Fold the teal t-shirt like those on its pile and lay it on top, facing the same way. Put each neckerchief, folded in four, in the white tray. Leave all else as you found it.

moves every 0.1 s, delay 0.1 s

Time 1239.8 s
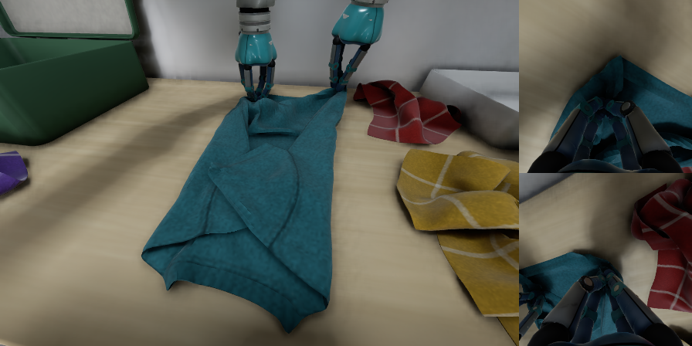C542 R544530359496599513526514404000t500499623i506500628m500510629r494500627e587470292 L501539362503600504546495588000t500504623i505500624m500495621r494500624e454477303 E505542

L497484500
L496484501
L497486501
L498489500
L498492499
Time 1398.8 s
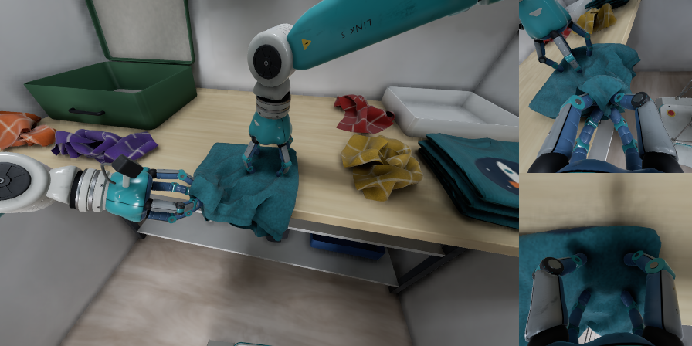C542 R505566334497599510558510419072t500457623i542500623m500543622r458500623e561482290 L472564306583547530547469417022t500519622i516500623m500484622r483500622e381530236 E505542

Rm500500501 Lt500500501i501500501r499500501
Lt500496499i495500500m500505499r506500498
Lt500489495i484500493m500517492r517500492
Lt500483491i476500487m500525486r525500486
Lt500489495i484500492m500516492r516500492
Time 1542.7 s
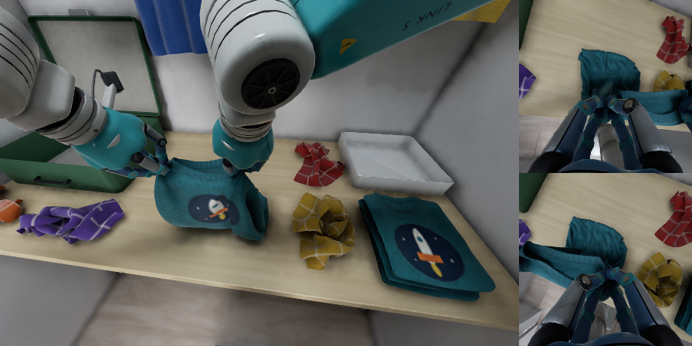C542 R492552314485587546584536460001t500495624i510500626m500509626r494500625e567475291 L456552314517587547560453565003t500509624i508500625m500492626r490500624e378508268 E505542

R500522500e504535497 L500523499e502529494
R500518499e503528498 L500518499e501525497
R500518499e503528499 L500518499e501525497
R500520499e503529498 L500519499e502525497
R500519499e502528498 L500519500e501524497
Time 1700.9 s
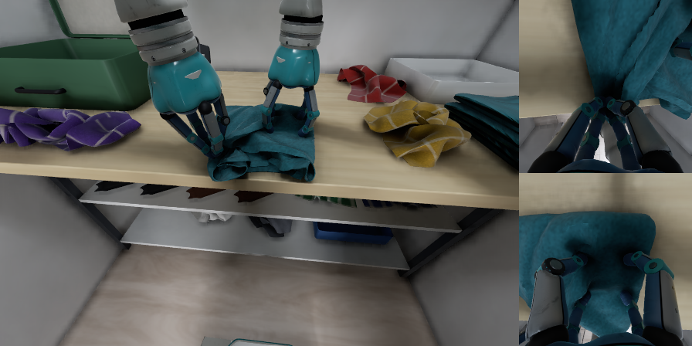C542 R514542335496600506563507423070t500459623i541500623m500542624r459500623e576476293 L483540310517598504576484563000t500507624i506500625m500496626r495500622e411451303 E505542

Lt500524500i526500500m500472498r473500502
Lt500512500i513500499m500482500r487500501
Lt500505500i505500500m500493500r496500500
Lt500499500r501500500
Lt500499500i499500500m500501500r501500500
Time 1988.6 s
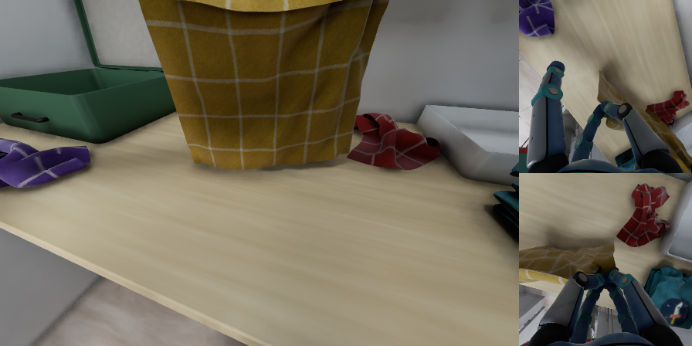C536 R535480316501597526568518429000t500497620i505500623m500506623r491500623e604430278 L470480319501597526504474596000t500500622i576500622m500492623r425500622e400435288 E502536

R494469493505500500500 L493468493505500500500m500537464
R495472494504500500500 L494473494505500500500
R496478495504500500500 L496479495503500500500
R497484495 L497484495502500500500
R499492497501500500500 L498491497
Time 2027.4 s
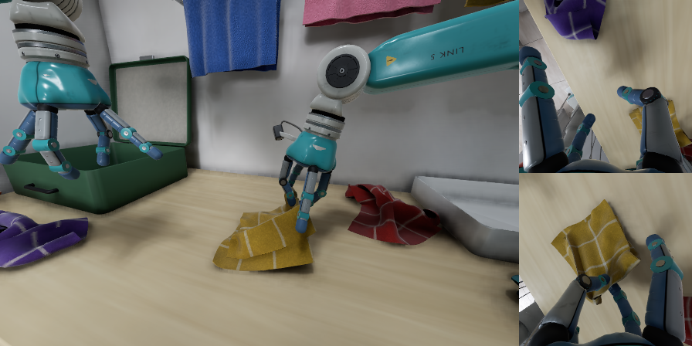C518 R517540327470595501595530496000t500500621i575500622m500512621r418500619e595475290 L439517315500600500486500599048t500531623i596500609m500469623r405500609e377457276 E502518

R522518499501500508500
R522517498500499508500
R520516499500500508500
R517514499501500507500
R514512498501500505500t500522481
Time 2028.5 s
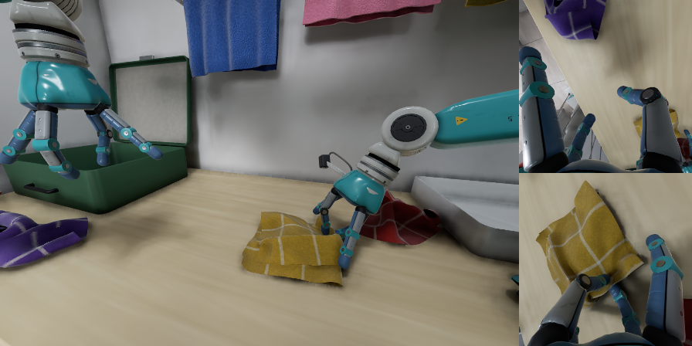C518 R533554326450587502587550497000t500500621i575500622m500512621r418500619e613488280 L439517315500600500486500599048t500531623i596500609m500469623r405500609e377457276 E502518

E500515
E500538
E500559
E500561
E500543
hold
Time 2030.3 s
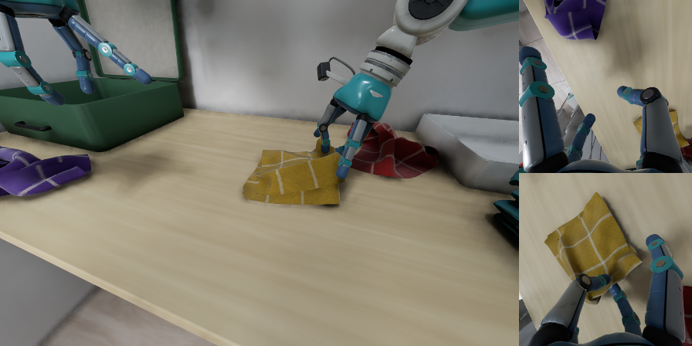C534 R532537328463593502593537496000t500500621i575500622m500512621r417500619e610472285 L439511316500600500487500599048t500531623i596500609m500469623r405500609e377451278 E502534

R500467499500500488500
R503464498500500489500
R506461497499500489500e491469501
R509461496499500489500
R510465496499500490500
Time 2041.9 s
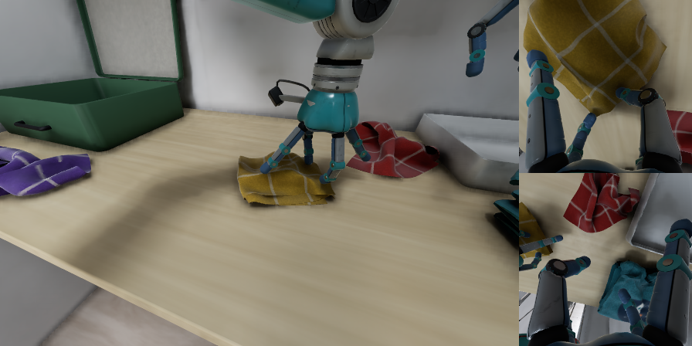C534 R579505313500600501568500426060t500464623i596500608m500537623r407500611e630445261 L526542317500600500481500598043t500528623i592500612m500471623r406500611e459473297 E502534

L504506498500503500500
L502508498500503500500
L501508499
L500507500
L500506499
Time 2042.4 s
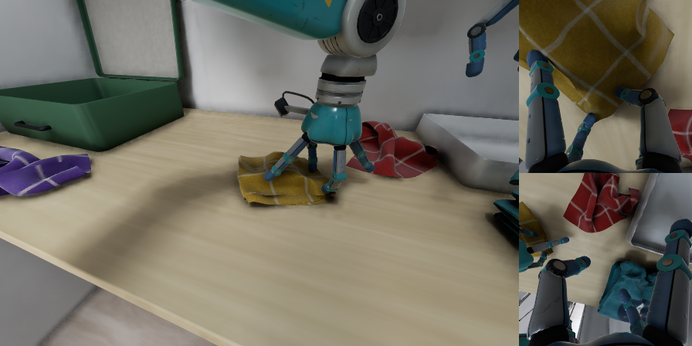C534 R579505313500600501568500426060t500464623i596500608m500537623r407500611e630445261 L528547316500600500487500599043t500528623i592500612m500471623r406500611e461475295 E502534

L500504499
L500501499
hold
L500499499
hold
Lt500496500i504500496m500503501
Lt500495500m500504501
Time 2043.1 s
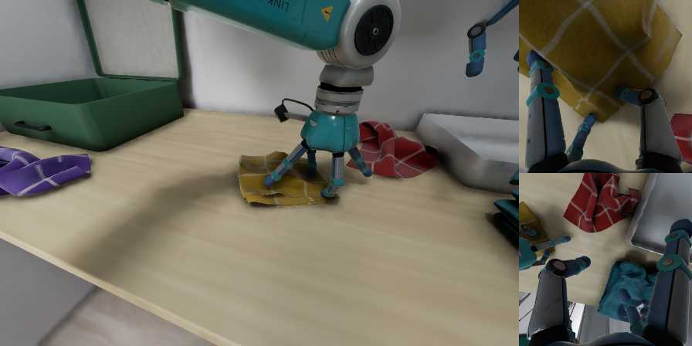C534 R579505313500600501568500426060t500464623i596500608m500537623r407500611e630445261 L528549316500600500487500599043t500528623i592500612m500471623r406500611e461477295 E502534

Lt500495500m500504500
Lt500495500m500506500
Lt500495500m500506500
Lt500495500m500505500
Lt500494500m500506500
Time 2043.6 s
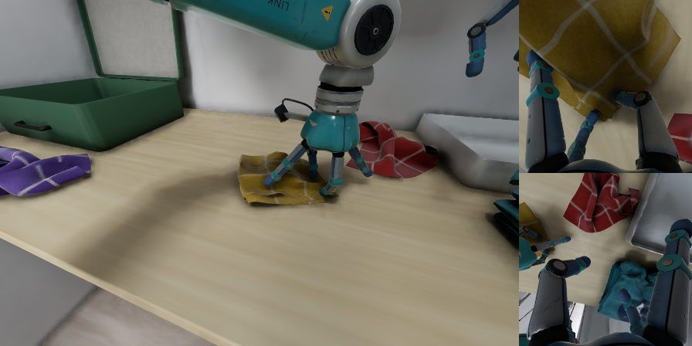C534 R579505313500600501568500426060t500464623i596500608m500537623r407500611e630445261 L528549316500600500487500599029t500521623i592500612m500478624r406500611e461477295 E502534

Lt500494500m500506500
Lt500494500m500506500
Lt500494499m500507499
Lt500494499m500507499
Lt500495500m500506500
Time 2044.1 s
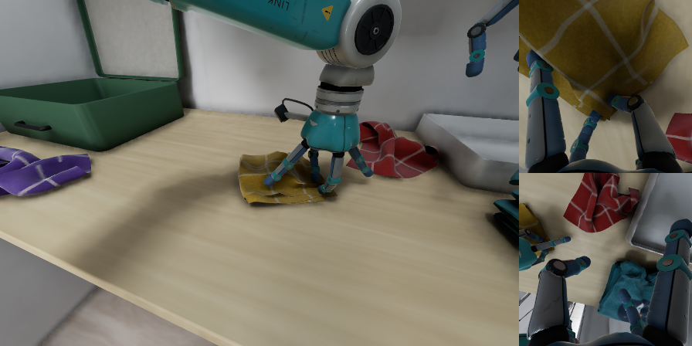C534 R579505313500600501568500426060t500464623i596500608m500537623r407500611e630445261 L528549316500600500487500599014t500512623i592500612m500485624r406500611e461477295 E502534

Lt500496500m500506500
Lt500495500m500506500
Lt500495500m500506500
Lt500495500m500506499
Lt500495500m500508501
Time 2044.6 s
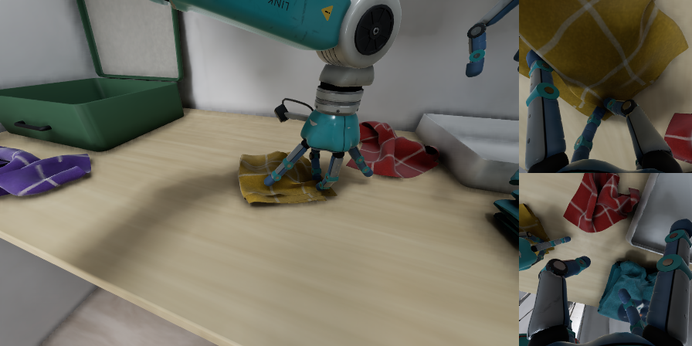C534 R579505313500600501568500426060t500464623i596500608m500537623r407500611e630445261 L528549316500600500487500599001t500506624i592500612m500492624r406500611e461477295 E502534

Lt500493499m500506501
Lt500490495m500513493r498500498
R500499500 Lt500477485i501500499m500530479r501500500
Lt500468475i499500501m500543463r503500502
Lt500467472i496500503m500545459r504500503
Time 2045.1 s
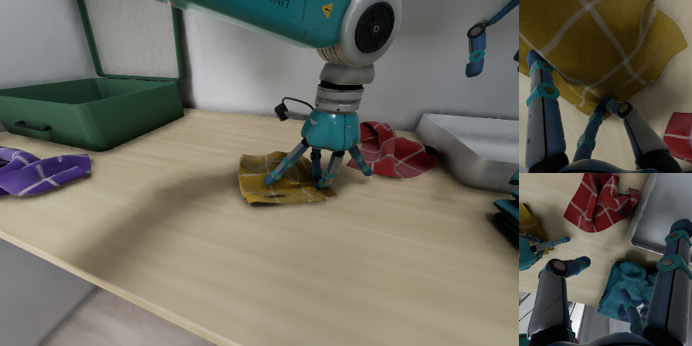C534 R579505313500600501568500426060t500464623i596500608m500537623r407500611e630445261 L528549316500600500487500599000t500506626i592500613m500493626r408500612e461476295 E502534

Li496500503r504500503
Li496500503r502500502
Li496500503r501500501
hold
Lr501500500
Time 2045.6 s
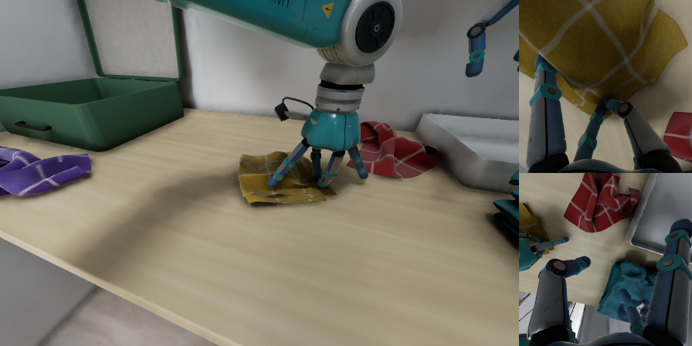C534 R579505313500600501568500426060t500464623i596500608m500537623r407500611e630445262 L528548316500600500487500599000t500507626i586500617m500495626r414500617e461476295 E502534

hold
hold
hold
hold
hold
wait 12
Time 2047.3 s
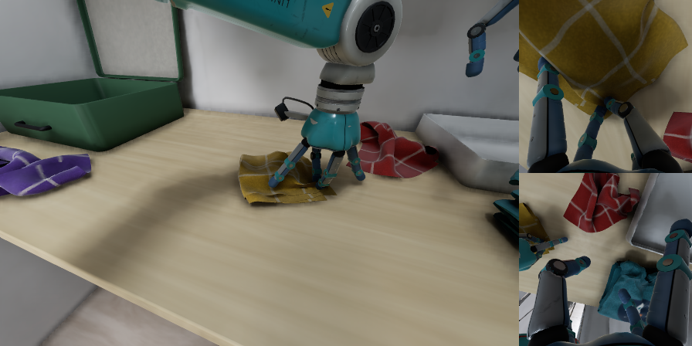C534 R579505313500600501568500426060t500464623i596500608m500537623r407500611e630445262 L528548316500600500487500599000t500507626i585500618m500495626r419500620e461476295 E502534

L499499500
L498495500
L498491500
L498486500
L497484500
L496483500
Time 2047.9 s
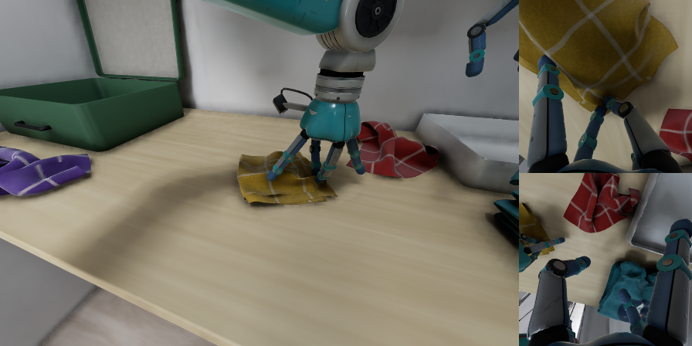C534 R579505313500600501568500426060t500464623i596500608m500537623r407500611e630445261 L527544317500600500486500599000t500507626i585500618m500495626r419500620e460474296 E502534

L496483500
L497485499
L498488499
L499491500
L499495500
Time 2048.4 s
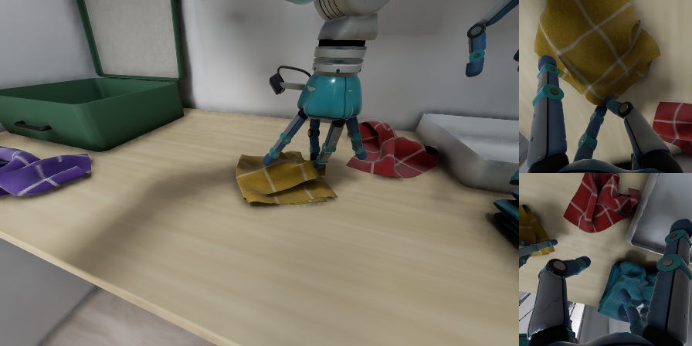C534 R579505313500600501568500426060t500464623i596500608m500537623r407500611e630445261 L526537317500600500487500599000t500507626i585500618m500495626r419500620e457470297 E502534

hold
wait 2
R498502498500498500500t500502500m500498500 L495495501500498500500
R495505498500495500500t500509498i499500501m500487497r498500499 L489491504500496500500
R491509497500493500500t500504500i499500500m500496500r497500497 L483487506500493500500
R488513496500491500500t500508498m500489497r498500498 L478485507500490500500
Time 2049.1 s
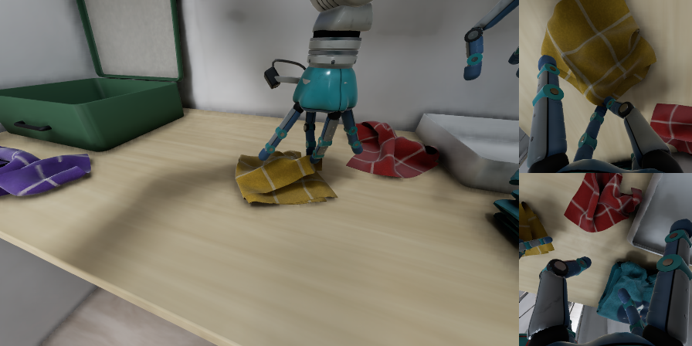C534 R578506313500600501570500429054t500466623i596500609m500533623r406500611e630445262 L523535318500600500484500599000t500507626i585500618m500495626r419500620e455468298 E502534

R485515496500489499500t500499501i501500499m500502501r498500498 L475484509500489500500
R482515496500487500500m500501501 L474485509500488500500
R480515496500487500500t500502500i502500498m500497500r501500501 L475489508500487500500
R479515496500486500500t500501500i503500497m500501500r499500500 L476493508500488500500
R476515496500486500500m500501500 L476497508500488500500
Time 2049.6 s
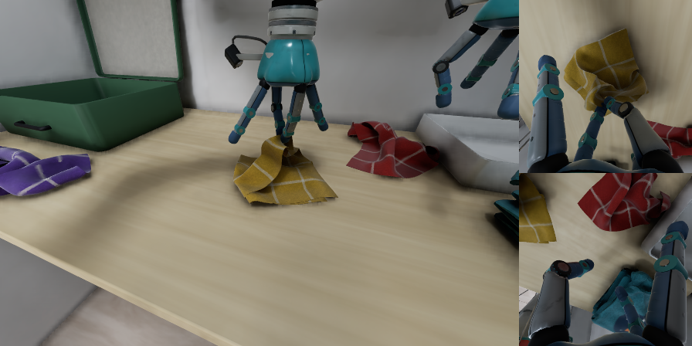C534 R569515311500600500584500445046t500470623i594500610m500529623r404500609e627449268 L510528323500600500463500593000t500507626i585500618m500495626r419500620e442463301 E502534

R473514497500486500500m500502501 L476498507500488500500
R470513497500485500500 L477498507500488500500
R469513497500485500500 L478497507500488500500
R469513498500485500500e478507519 L482498505500489500500
R469513499500486500500t500501500i502500498m500498500r499500499e475507519 L485499505500489501500
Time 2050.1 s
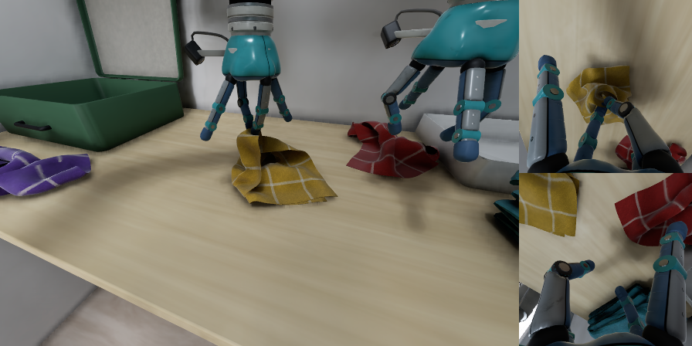C534 R554523310501600500596499471045t500471623i594500611m500530623r405500610e617454278 L498527328500600500443500582000t500507626i585500618m500495626r419500620e431461302 E502534

R469513500501487500500i503500497m500499500e476507517 L491499503500492501500m500544458
R470513499501488500500r498500498e476511516 L496499500500495500500
R471513500500489500500r498500498e475511515
R471513501500490500500 L499499499500499500500
R473513501500490500500
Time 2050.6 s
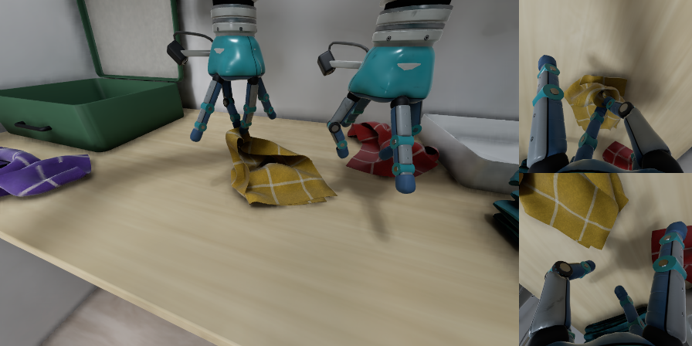C534 R537531310501600500600499495043t500472623i594500611m500529623r405500610e604459288 L493527329500600500433500574000t500506626i585500618m500495626r419500620e427461302 E502534

R477511501500492500500
R501498499500500500500 L500499499500500500500
Lt500469475m500545457
hold
hold
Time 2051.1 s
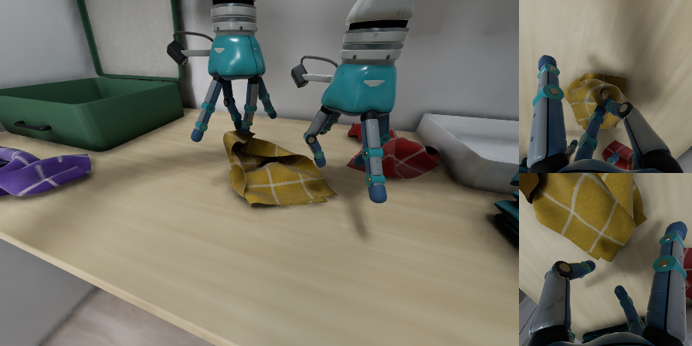C534 R531534310501600500600499503043t500472623i594500611m500529623r405500610e598461290 L494527329501600500432501574000t500504624i585500618m500493627r419500620e427461301 E502534

hold
hold
hold
hold
hold
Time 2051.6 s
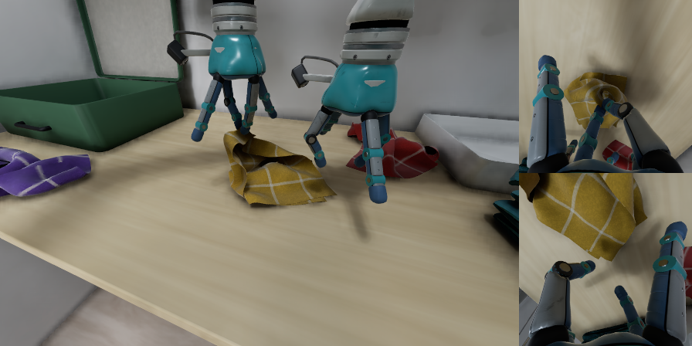C534 R531534310501600500600499503043t500472623i594500611m500529623r405500610e598462290 L494527329501600500432501574000t500504624i585500618m500493627r419500620e427461302 E502534

L501495499
R500499499500498500500 L501491498
R500500499500497500500 L501486497
R499501500500496500500 L501483497
R498501500500495501500 L501480496500500501500
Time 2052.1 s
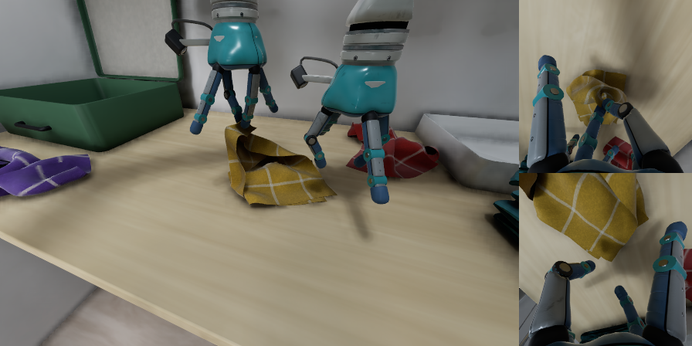C534 R531535310501600500600499506043t500472623i594500611m500529623r405500610e598462290 L494523328501600500432501574000t500504624i585500618m500493627r419500620e427459301 E502534

R497502500500494501500 L501478496
R496504501500493500500 L501477496
R494506502500492500500 L499478495
R491507503501491500500 L498480495
R489507503501491500500 L498482496
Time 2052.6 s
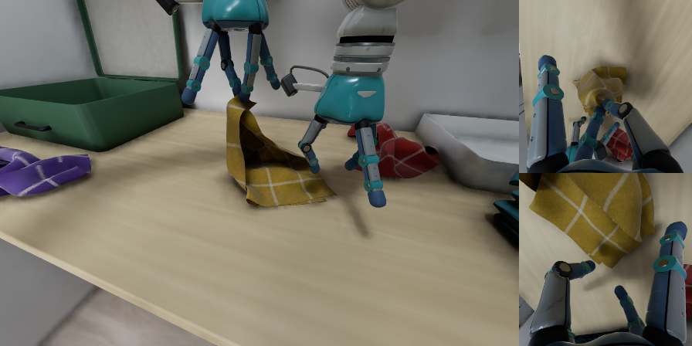C534 R529538311500600500598500519043t500472623i594500611m500529623r405500610e596464291 L494512326500600500432500574000t500503624i585500618m500493627r419500620e427453301 E502534

R490506502500493500500 L499486497
R492505502500496500500 L499489497
R496502501500498500500
L500497498
hold
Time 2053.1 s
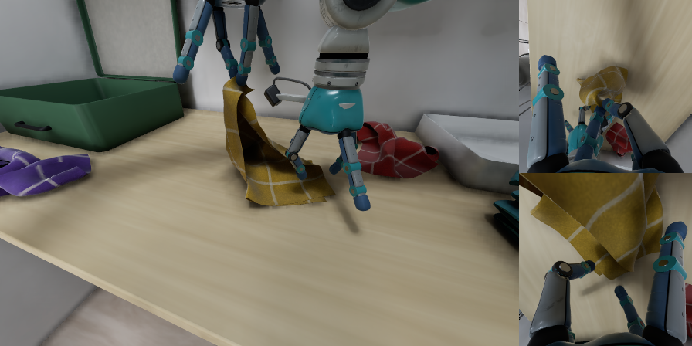C534 R525541313500600500596500528043t500472623i594500611m500529623r405500610e591466293 L493507325500600500432500574000t500503624i585500618m500493627r419500620e425450300 E502534

hold
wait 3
R500500499
R499503499
R499506498500501500500
R499508498
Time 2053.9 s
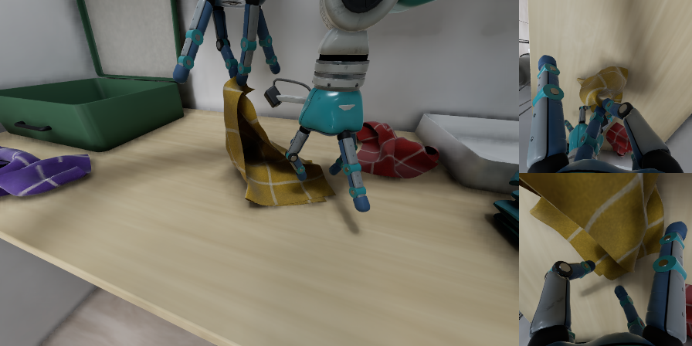C534 R525542313500600500596500528043t500472623i594500611m500529623r405500610e591467293 L493507325500600500432500574000t500503624i585500618m500493627r419500620e425450300 E502534

R499509499
R499509499500501500500
R499509499
R499509499
R500507499
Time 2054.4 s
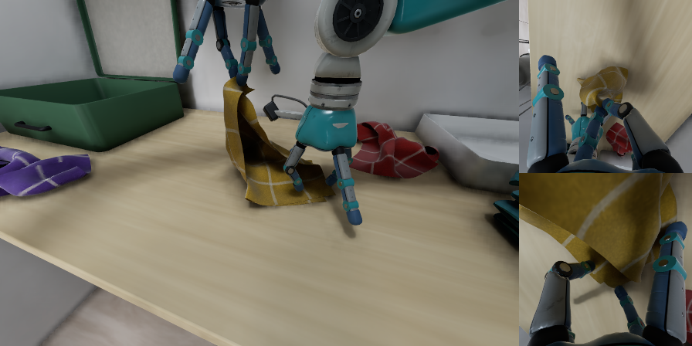C534 R524547312500600500596500526043t500472623i594500611m500529623r405500610e590470293 L493507325500600500432500574000t500503624i585500618m500493627r419500620e426450300 E502534

R500504500
hold
R500499499
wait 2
Rt500504500m500496500
Rm500495500
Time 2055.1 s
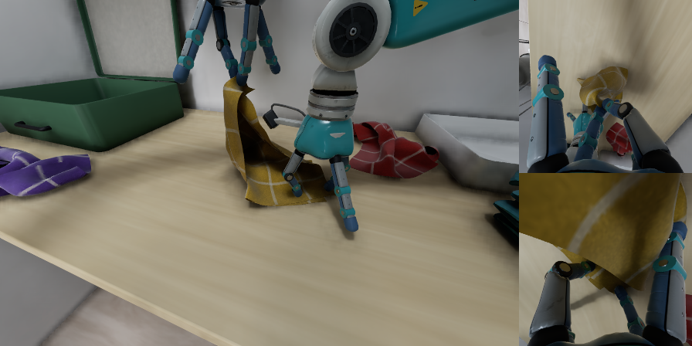C534 R524550313500600500596500526043t500472623i594500611m500529623r405500610e590472293 L493507325500600500432500574000t500503624i585500618m500493627r418500620e425450300 E502534

Rt500504500m500495500
Rt500504500m500495500
Rt500504500m500495500
Rt500504500m500495500
Rt500504500m500494500
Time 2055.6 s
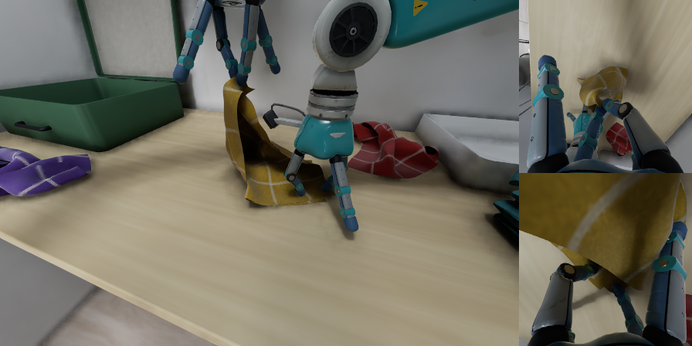C534 R524550313500600500596500526030t500478623i594500611m500522623r405500610e590472293 L493507325500600500432500574000t500503624i585500618m500493627r418500620e425450300 E502534

Rt500504500m500494500
Rt500504500m500494499
Rt500504500m500494499
Rt500504500m500495500
Rt500504500m500495500
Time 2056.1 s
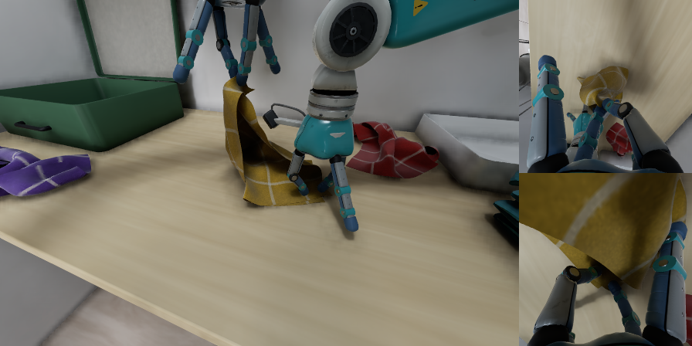C534 R524550313500600500596500526016t500484623i594500611m500514623r405500610e590472293 L493507325500600500432500574000t500503624i585500618m500493627r418500620e425450300 E502534

Rt500504500m500495500
Rt500504500m500495500
Rt500505500m500495500
Rt500505500m500494500
Rt500505500i503500498m500493501r499500499
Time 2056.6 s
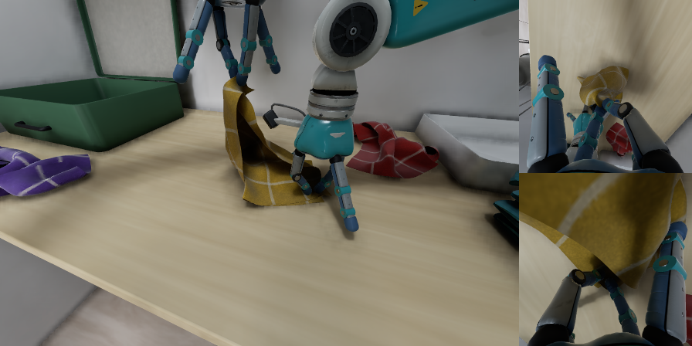C534 R524550313500600500596500526004t500491623i594500611m500508624r405500610e590472293 L493507325500600500432500574000t500503624i585500618m500493627r418500619e425450300 E502534

Rt500505500m500493501
Rt500505500m500493500
Rt500507499
Rm500495498
Rt500515491i498500502m500478488r499500499
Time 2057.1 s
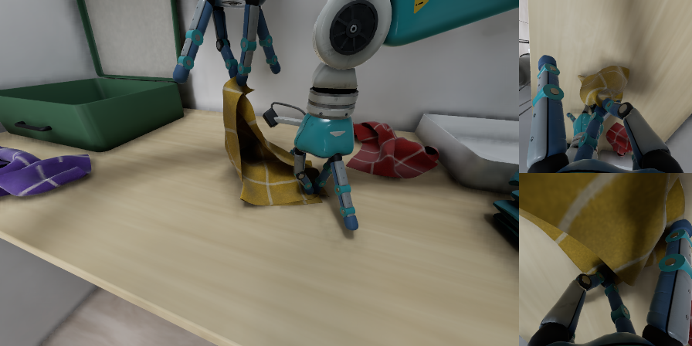C534 R524549313500600500596500526000t500494625i596500609m500503627r406500610e590472293 L493507325500600500432500574000t500503624i585500618m500493627r418500619e426450300 E502534

Rt500525481i495500504m500463472r502500501
Rt500531473m500454457r504500504
Rt500530474i495500504r505500504
Rt500529476i495500504r505500503
Rt500528476i495500504r504500503
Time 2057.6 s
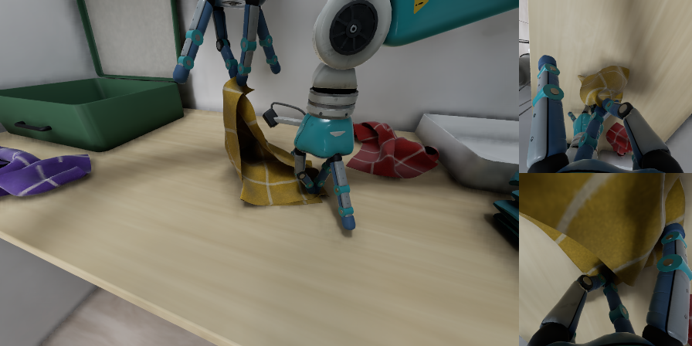C534 R524549313500600500596500526000t500497624i591500613m500503627r410500614e590472293 L493507325500600500432500574000t500503624i585500618m500493627r418500619e426450300 E502534

Ri494500504r505500503
Ri494500504r505500503
Rr503500502
Ri496500503r504500502
hold
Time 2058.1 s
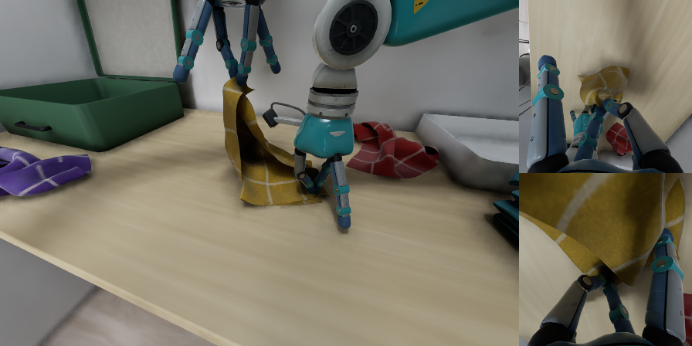C534 R524549313500600500596500526000t500497624i584500618m500503627r417500619e590472293 L493507325500600500432500574000t500503624i585500618m500493627r417500619e426450300 E502534

Ri499500500r502500501
Ri502500498r503500501
hold
Rr503500501
Rr503500501
hold
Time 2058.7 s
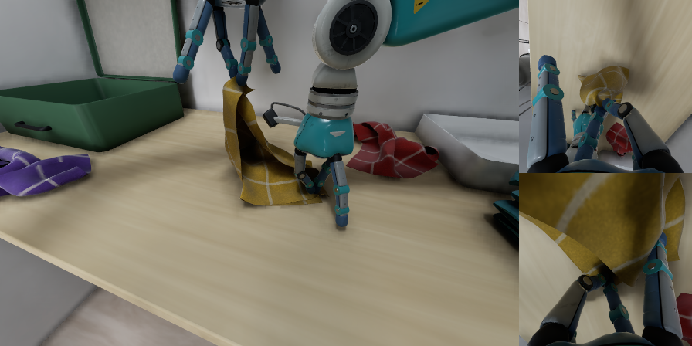C534 R524549313500600500596500526000t500497624i580500620m500503627r424500621e590472293 L493507325500600500432500574000t500503624i585500618m500493627r417500619e426450300 E502534

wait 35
R501498499
R501494499500501500500
R501489500
R501486500500501500500
R501484499500502500500
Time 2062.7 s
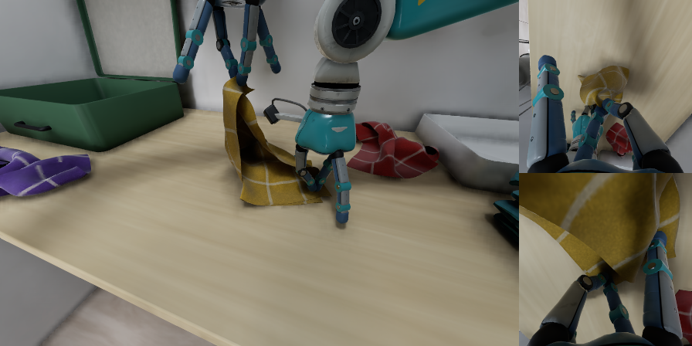C534 R524547313500600500597500526000t500497624i580500620m500503627r425500622e590470293 L493507325500600500432500574000t500503624i585500618m500493627r417500619e426450300 E502534

R501483499
R502483500500502500500t500500499i508500495m500500498r493500497
R502484500500502500500t500499499i511500492m500501497r487500493
R501488499i512500491m500499496r485500491
R500491499500501500500t500504497i507500494m500493493r492500495
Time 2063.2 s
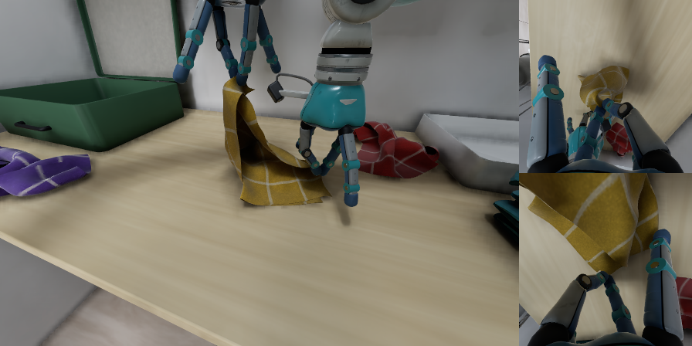C534 R525539313500600500598500522000t500495624i585500618m500505626r419500619e592466293 L493507325500600500432500574000t500503624i585500618m500493627r417500619e426450300 E502534

Ri505500496m500494495r498500498
Rt500503498i503500498r501500501
Rr502500501
hold
Rt500501499i501500499
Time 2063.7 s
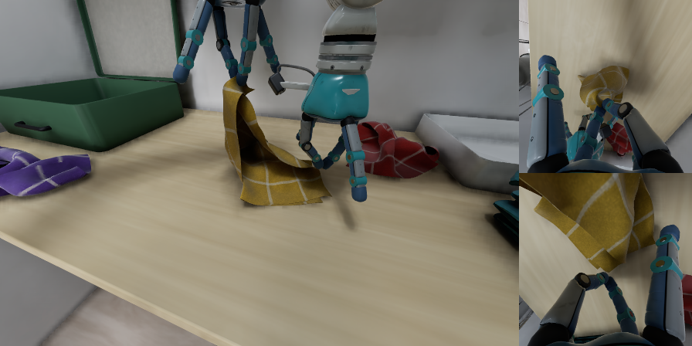C534 R525537313500600500598500521000t500497622i590500614m500506624r412500615e592465292 L493507325500600500432500574000t500503624i585500618m500493627r417500619e425450300 E502534

Rt500494501i502500499m500502499r498500499
Rt500481502i504500497m500516501r495500496
R499500499t500474501i505500496m500525500r493500495
R499501499501499500500t500479500m500523500r493500495
R499501499m500514499r495500496
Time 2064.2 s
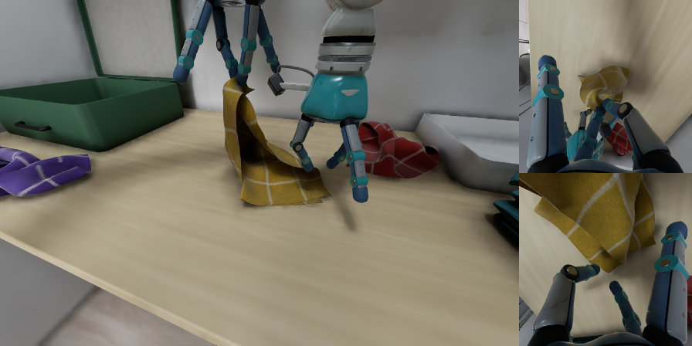C534 R525537313500600500598500521032t500476624i594500610m500522624r408500612e592465293 L493507325500600500432500574000t500503624i585500618m500493627r417500619e425450300 E502534

R499501498500499500500
R498502498t500499500i501500499m500502500
R498502499500499500500
R499501499500499500500t500501500i501500499r498500498
R499501499500499500500m500499500r498500498
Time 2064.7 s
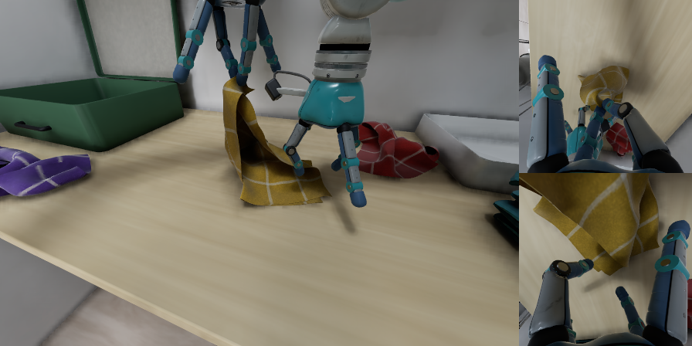C534 R524539313500600500597500524049t500469623i595500610m500531623r407500612e592466293 L493507325500600500432500574000t500503624i585500618m500493627r417500619e426450300 E502534

R498501498500499500500i502500498r498500498
R498501498500499500500t500501500r496500496
R499501499
R499501499500499500500
R499501498
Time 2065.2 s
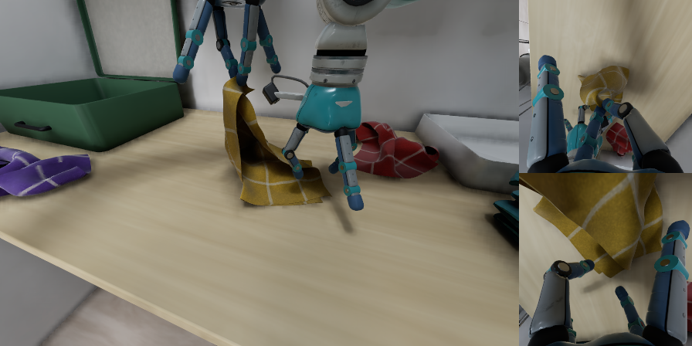C534 R524540312500600500597500525047t500470623i595500610m500530623r408500612e591466293 L493507325500600500432500574000t500503624i585500618m500493627r417500619e425450300 E502534

R499501498
R499501499500499500500
R499500499
hold
hold
hold
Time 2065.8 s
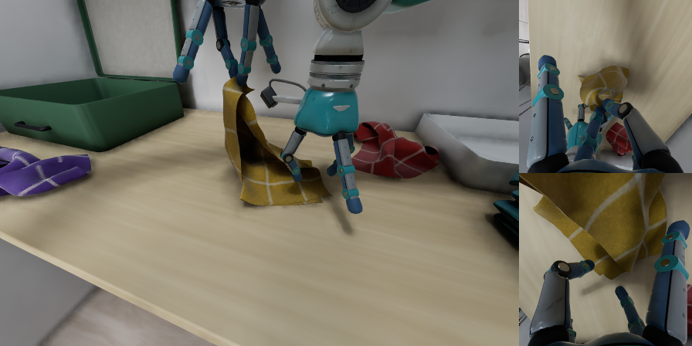C534 R523541312500600500596500526046t500470623i595500610m500530623r408500612e590467293 L493507325500600500432500574000t500503624i585500618m500493627r417500619e425450300 E502534

R499501499
R498503499500502500500
R497505498500503500500
R497507498501503500500
R498510499501503500500
R499511499
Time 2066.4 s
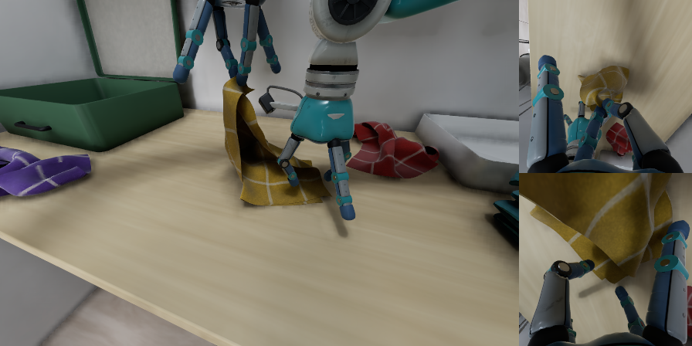C534 R522544312500600500597500523046t500470623i595500610m500530623r408500612e589469294 L493507325500600500432500574000t500503624i585500618m500493627r417500619e426450300 E502534

R499510499
R499509499
R500507499
R500504500
R500502500
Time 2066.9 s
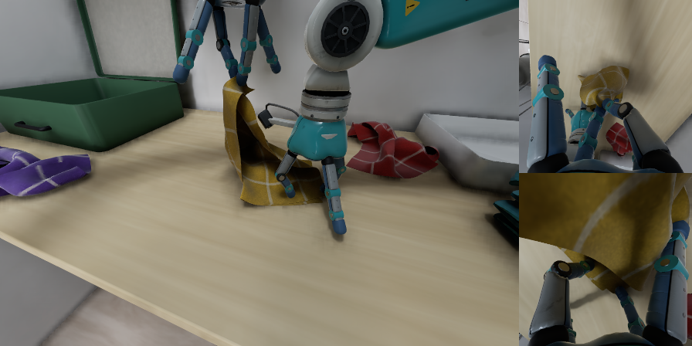C534 R521550312500600500598500522046t500470623i595500610m500530623r408500612e588473294 L493507325500600500432500574000t500503624i585500618m500493627r417500619e426450300 E502534

R501501499
hold
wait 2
Rt500504501m500495500
hold
Rt500505500m500495500
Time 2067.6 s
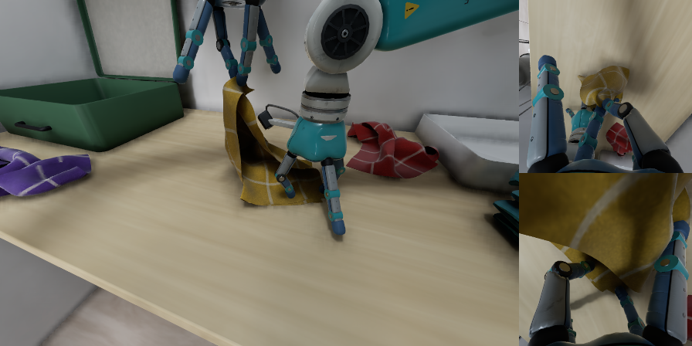C534 R521550312500600501598500522043t500472623i595500610m500528623r408500612e588473294 L493507325500600500432500574000t500503624i585500618m500493627r417500619e426450300 E502534

Rt500506500m500495500
Rt500506500m500495500
Rt500505500m500495500
Rt500505500m500494500
Rt500505500m500494500
